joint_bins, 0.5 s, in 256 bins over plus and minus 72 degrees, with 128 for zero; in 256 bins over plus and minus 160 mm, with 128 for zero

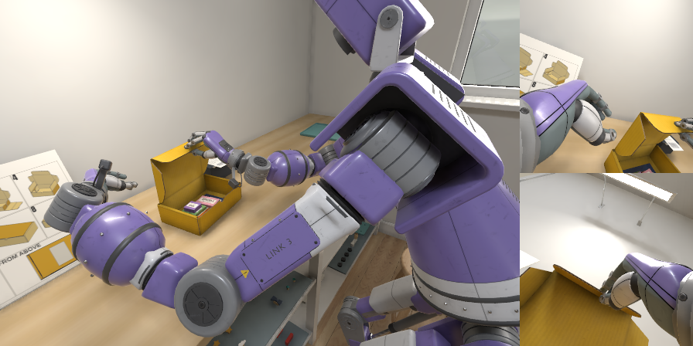R joints 62 22 -57 102 -68 -51 92, 628 -16 210, 96 9 -26, 26 3 97, 0, tips 15 42 124, 21 55 127, 4 56 125, -13 54 123. L joints 68 32 -8 75 87 -61 12, 654 201 197, 9 -87 -49, -99 0 -17, 26, tips 15 -27 124, 21 -67 126, 4 -67 125, -12 -68 122. Torso joints 401. Base. Camera 55 566 516, 44 -77 -45, -88 -48 -4

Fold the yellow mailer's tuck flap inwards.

137 130 131 144 175 114 92 0 128 128 128 128 128 128 128 128 128 128 129 128 128 128 128 128 128 128 128 68 128 128 128 128 128 128 128 128 128 128 128 128 128 128 128 128
